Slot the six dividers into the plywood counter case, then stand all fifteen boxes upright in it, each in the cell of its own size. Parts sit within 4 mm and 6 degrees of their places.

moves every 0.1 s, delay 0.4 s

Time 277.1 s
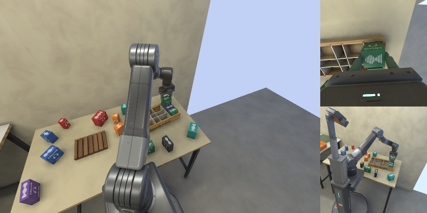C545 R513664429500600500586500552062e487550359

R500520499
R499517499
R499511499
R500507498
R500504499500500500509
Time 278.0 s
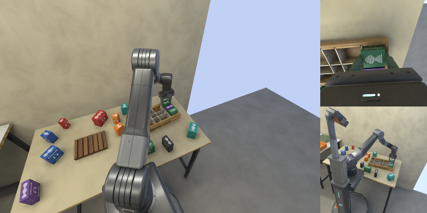C545 R513675429500600500586500552062e488556363

R500489498
R501479497500501500506
R506468490500504500500
R514464479500508500500
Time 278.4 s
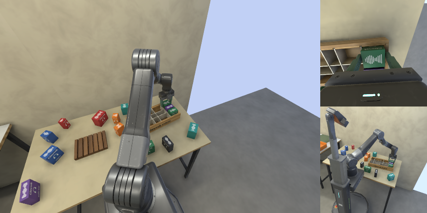C545 R513675430500600500586500552071e488556363

R524471465500514500500
R532484455500520500500
R536494450500523500500
R537498449500523500500
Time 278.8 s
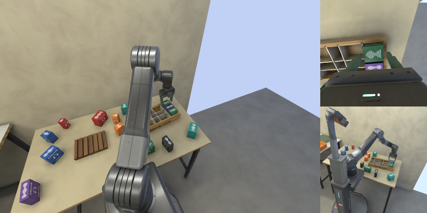C545 R515666427500600500588500548077e489548357

R537499449499523500500
R536499449499523500500
R536500450500523499500
R536500450500523499500
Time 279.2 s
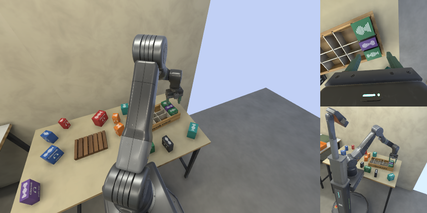C545 R531660406500600501599500516077e497538346

R534505453499521500500
R530510459499517500500
R519516472499510500500
R509517485500504500500
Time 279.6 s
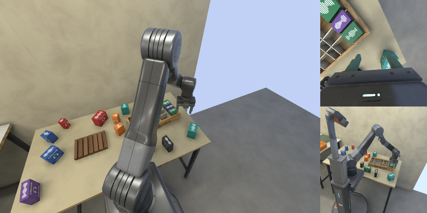C545 R545660387500600501599500486077e505533336

R503511494
R501503498500500499500
hold
R499499500
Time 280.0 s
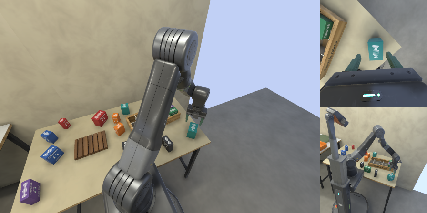C545 R555665372499600500594500465077e513534334

hold
hold
R499500500
hold
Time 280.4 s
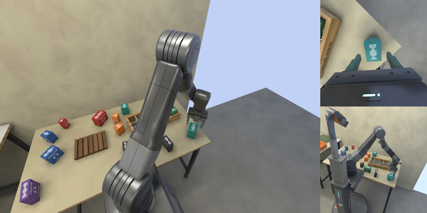C545 R556667371500600500594500465077e513534334

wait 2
R499509500
R499519500
R499524500
R499522500500501500500
R499513499
